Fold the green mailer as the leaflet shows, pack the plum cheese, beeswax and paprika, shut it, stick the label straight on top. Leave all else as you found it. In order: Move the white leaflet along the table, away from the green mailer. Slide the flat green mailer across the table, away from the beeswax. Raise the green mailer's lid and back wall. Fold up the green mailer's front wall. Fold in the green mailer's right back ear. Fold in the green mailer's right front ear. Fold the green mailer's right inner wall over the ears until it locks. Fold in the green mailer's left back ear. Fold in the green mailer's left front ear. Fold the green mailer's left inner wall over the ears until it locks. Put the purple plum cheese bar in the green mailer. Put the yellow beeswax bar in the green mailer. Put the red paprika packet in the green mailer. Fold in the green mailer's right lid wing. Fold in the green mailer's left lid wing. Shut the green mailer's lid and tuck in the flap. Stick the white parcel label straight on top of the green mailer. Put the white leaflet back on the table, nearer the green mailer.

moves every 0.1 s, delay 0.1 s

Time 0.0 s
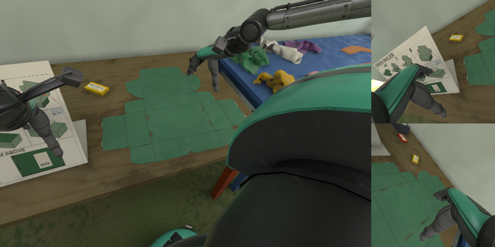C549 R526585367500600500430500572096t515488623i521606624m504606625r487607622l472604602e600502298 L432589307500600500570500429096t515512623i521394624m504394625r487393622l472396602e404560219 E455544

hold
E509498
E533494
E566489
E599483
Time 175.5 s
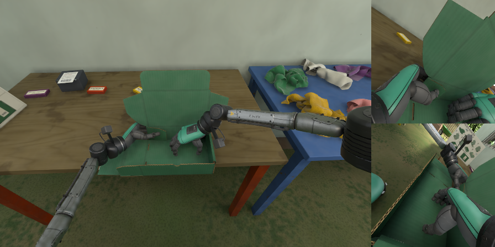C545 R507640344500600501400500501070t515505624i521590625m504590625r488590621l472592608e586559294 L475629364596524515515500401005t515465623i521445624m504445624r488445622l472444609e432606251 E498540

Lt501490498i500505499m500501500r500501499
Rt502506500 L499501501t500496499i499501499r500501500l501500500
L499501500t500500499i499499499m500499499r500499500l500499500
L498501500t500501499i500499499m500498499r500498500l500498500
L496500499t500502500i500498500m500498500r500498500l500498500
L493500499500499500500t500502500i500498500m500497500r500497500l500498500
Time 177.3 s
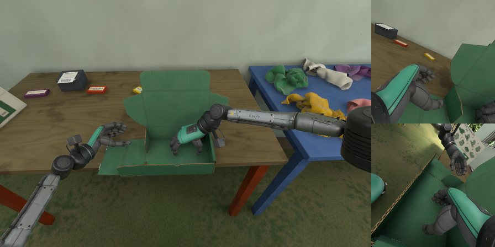C545 R506640344499600501400499501070t515504625i521590625m504589626r488590621l472592608e586559294 L447625356581544540538514408060t515491625i521416625m504416625r487416622l472413609e415604230 E498540

L501489492502514516500
L502489492502515515500
L502490492502515515500
L503489492501515515500
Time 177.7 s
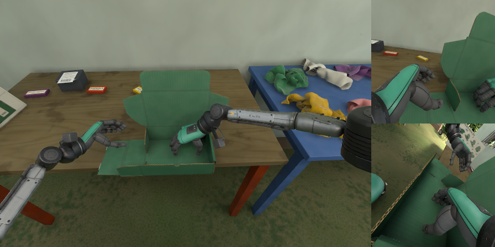C545 R507640344500600501400500501070t515504624i521590625m504590625r488590621l472592608e586559294 L447620351575561527515523404060t515491625i521416625m504416625r487416622l472413609e407599231 E498540

L503489491501515515500
L504490490501515515500
L505490490501514515500
L505489490501514516500
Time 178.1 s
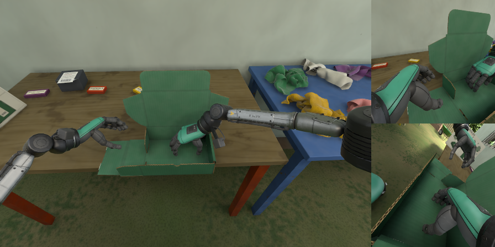C545 R507640344500600501400500501070t515504624i521590625m504590625r488590621l472592608e586558294 L448616346563576513488526404060t515491625i521416625m504416625r487416622l472413609e400593234 E498540

L505490488501514516500
L506491486502511516500
L506492484502508516500
Rt500506501 L506494481503504517500
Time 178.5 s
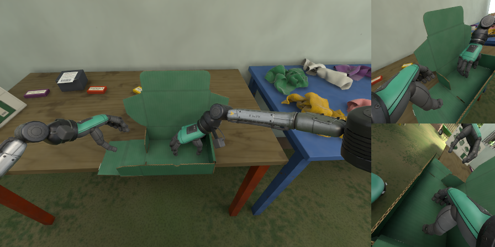C545 R507640344500600501400500501070t515504624i521590625m504590625r488590621l472592608e586558294 L449612339545589505465523409060t515491625i521416625m504416625r487416622l472413609e394587236 E498540

L506496479504499516500
Rm498503501 L507498477504493515500
L507498478505489514500
L507499480505486513500
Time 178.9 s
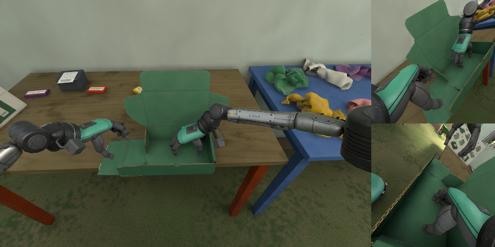C545 R507640344500600501400500501070t515504625i521590625m504589625r488590621l472592608e586558294 L451610330522597510461519410060t515491625i521416625m504416625r487416622l472413609e389582231 E498540

L506499483505485510500
Rt501506500 L504500491503490506500
Rm499503501 L501500499501496502500
hold
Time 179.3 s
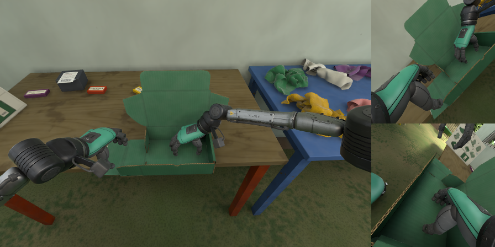C545 R506640344500600501400500501070t515505625i521590625m504590625r488590621l472592608e585558295 L453609323505598520476521405060t515491625i521416625m504416625r487416622l472413609e392586226 E498540

hold
L501511498501499500500
L503520495503497499500
Rm499503502 L503525495505497499500
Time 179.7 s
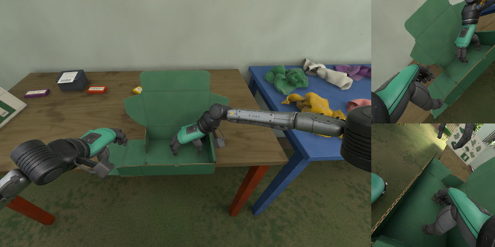C545 R507640344500600501400500501070t515504624i521590625m504589625r488590621l472592608e586558294 L453611323505598521477522405060t515491625i521416625m504416625r487416622l472413609e393586225 E498540

L502525497506497499500
L502526498508497498500
L502527498510498498500
L502528498511498498500
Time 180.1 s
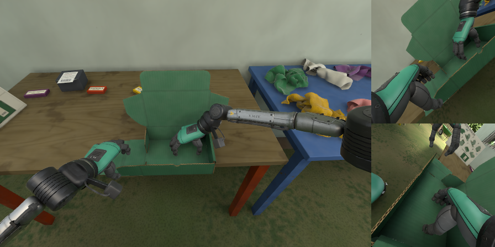C545 R506640344500600501400500501070t515504624i521590625m504589625r488590621l472592608e586558294 L454621321506595530482531407060t515491625i521416625m504416625r487416622l472413609e398591215 E498540

L501526499511498498500
L501519503508498499500
L500511509505499500500
L497505522
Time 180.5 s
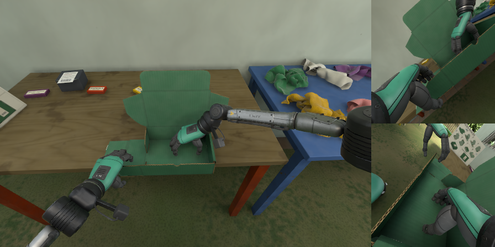C545 R506640344500600501400500501070t515504624i521590625m504589625r488590621l472592608e586559295 L455631321507589544485545412060t515491625i521416625m504416625r487416622l472413609e407595204 E498540

Rt501506500m499503501 L495503534501500499500
L499499537503502499500
L505496533506503499500
L512492526509505498500
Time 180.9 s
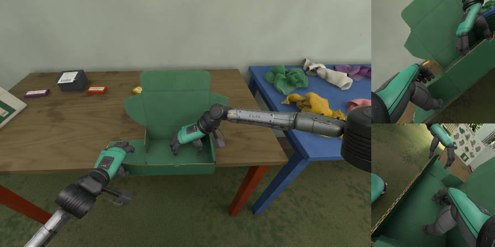C545 R506640344500600501400500501070t515504624i521590625m504589625r488590621l472592608e586559294 L454632332508587548485548414061t515492625i521416625m504416625r487416622l472413609e408599213 E498540

L518488520512506497500
L519486515511507497500t500497499
L518486511508507498500
L516490508505508499500
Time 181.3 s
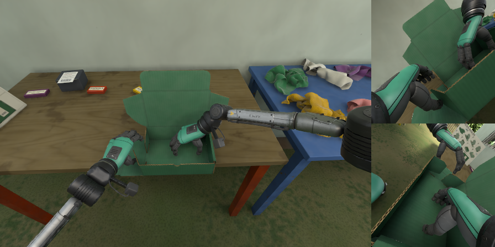C545 R507640344500600501400500501070t515504624i521590625m504590625r488590621l472592608e586559294 L461627341516579559480561423062t514492624i521416625m504416625r487416622l472413609e411602219 E498540

L517493506501509499500t501498500
L522496507495510501500
L527498507489512504500
L527502503486512506500t502498500
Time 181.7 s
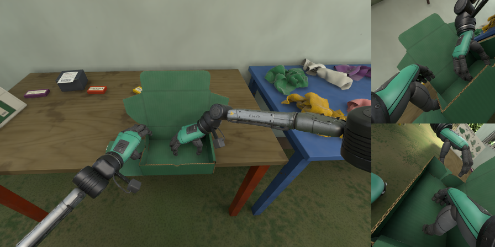C545 R507640344500600501400500501070t515504624i521590625m504590625r488590621l472592608e586559295 L470623344523578558470562428060t514491624i521416625m504416625r487416622l472413609e406599227 E498540

L525504497485510507500t502499501
L525506489485508508500t502499501
L524506484486507508500
Rt500507501 L515504489490505505500
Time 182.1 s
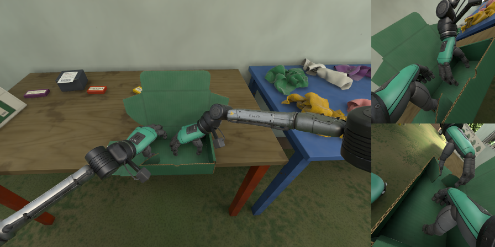C545 R507640344500600501400500501070t515504624i521590625m504589625r488590621l472592608e586558294 L481624341521590537454543422059t515490624i521416625m504416625r487416622l472413609e400591244 E498540

L506502497
L500501501t501501500
hold
hold
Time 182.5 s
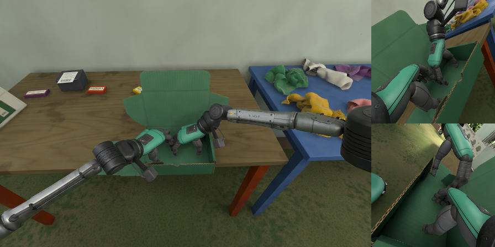C545 R507640344500600501400500501070t515504625i521590625m504590625r488590621l472592608e586558294 L485626338519594528448534421058t516489625i521416625m504416625r487416622l472413609e401590248 E498540

Rm499503502 Lt500502500
Rt500506500
Lt500502499
Lt500502499
hold
Lt500502500
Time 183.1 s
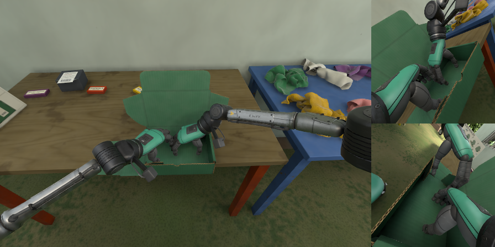C545 R506640344499600501400499501070t515504624i521590625m504589625r488590621l472592608e586558294 L485626338519594528448534421060t516490624i521416625m504416625r487416622l472413609e400590248 E498540

hold
Rm499503501
L499501501t500501500
Le497497501
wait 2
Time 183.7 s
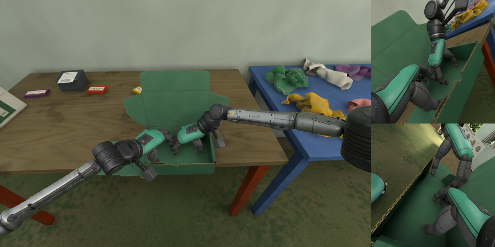C545 R506640344500600501400500501070t515504624i521590625m504590625r488590621l472592608e586558294 L484626338519594528449534421061t515492624i521416625m504416625r487416622l472413609e400589248 E498540

Lt499500500
L494499505504498498500t500497500i500501500r500502500l500502500
L482497513510495494500t500491500i500504500m500502500
L476493513514491491500t501484499i500508500m500504500l500502500
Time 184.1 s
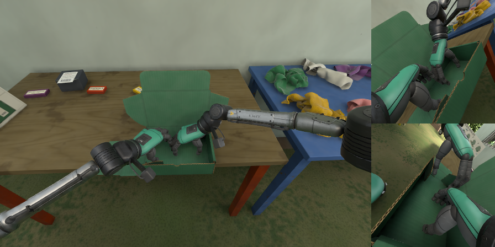C545 R506640344500600501400500501070t515504624i521590625m504590625r488590621l472592608e586558294 L483625339520592533451538422059t515490624i521416625m504416625r487416622l473415609e399589247 E498540

L477488505515489491500t501482498i500510499m500506499
L480480495515488493500t500506500i500499500m500501500
L481472488515486494500t500512501
L478476482514487495500
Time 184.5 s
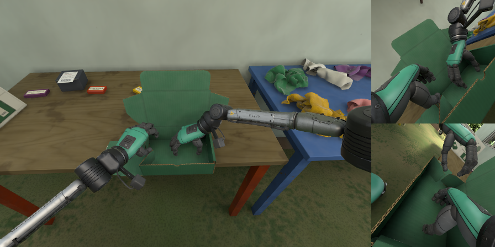C545 R507640344500600501400500501070t515504624i521590625m504589625r488590621l472592608e586558294 L474617340524580555469560426044t515480624i521422625m504420625r487417622l473416609e401594232 E498540

L472489477512491496500i500498500
L467503472510495497500t500501500
L464514467508498498500
L464521465507499499500
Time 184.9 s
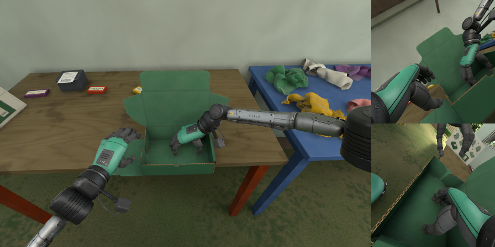C545 R507640344500600501400500501070t515504624i521590625m504590625r488590621l472592608e586558294 L462613330522568570481573435055t515488624i521419625m504418625r487417622l473416609e409598208 E498540

L464526464506499498500
L468530468507499498500
L475535473509499497500
L482542480512499496500
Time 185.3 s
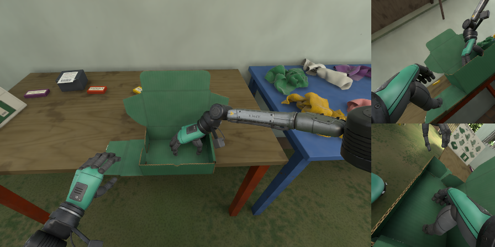C545 R507640344500600501400500501070t515504624i521590625m504590625r488590621l472592608e586558295 L448624315523559577483580443055t515488624i521418625m504418625r487417622l473416609e419593187 E498540

L487548485515500495500
L494551491516500495500e521522524
L499553498515499496500e507523537
L502548506512498497500e502522543
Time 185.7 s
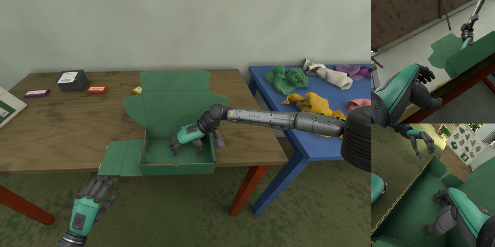C545 R506640344500600501400500501070t515504624i521590625m504590625r488590621l472592608e586558295 L443643310526539588489592462055t515488624i521418625m504418625r487417622l473416609e433600189 E498540

L505538513509498497500e501518544
L506525520506499498500e506514539
L504512528502499500500e508511533
L502503528500499500500
